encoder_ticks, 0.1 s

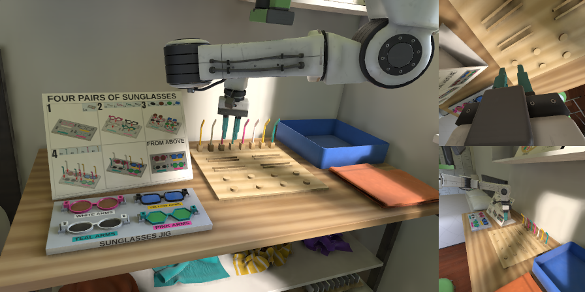R joints -70 81 96 98 -79 -84 -16, 769 144 157, 2 0 -100, -23 -97 -1, 25. Torso joints 461. Base. Camera -172 419 508, 90 -23 -37, -21 -97 9
1257,2965,3144,3165,1149,1092,1863,25,461,0,0,2048

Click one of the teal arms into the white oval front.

1351,2969,3122,3083,1140,1089,1773,25,462,0,0,2048
